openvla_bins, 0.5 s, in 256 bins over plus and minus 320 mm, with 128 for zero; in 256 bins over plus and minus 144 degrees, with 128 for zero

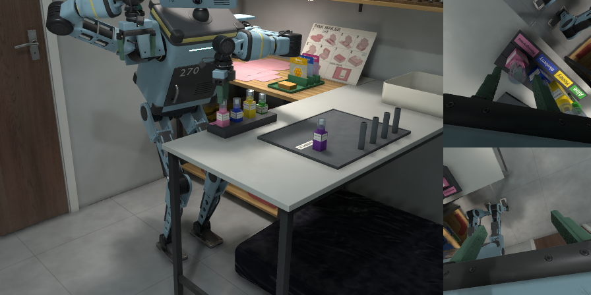R -304 -337 1787, 0 92 39, -83 22 -52, 110. L 6 -194 1935, -1 92 40, 35 -37 86, 53. Base. Camera 736, 0 -92 -40

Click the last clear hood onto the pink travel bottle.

128 128 128 128 128 128 255 128 106 118 128 128 128 163 128 128 128
